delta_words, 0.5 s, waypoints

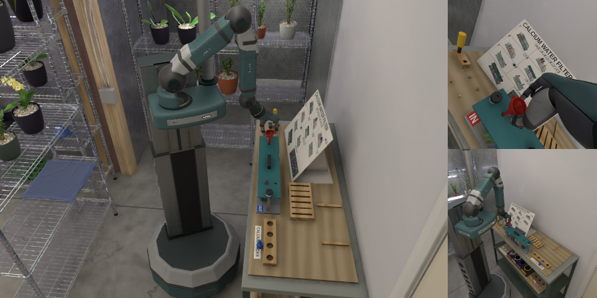R 189 1044 1401, 2 100 0, 98 -2 20, 23, tips 14 20 124, 15 72 126, 7 44 64. Base. Camera 1236, -2 63 77, 100 3 0

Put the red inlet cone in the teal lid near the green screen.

R down 9 tipaway 0 close 15t500507499i501493499m500500500 B500500500
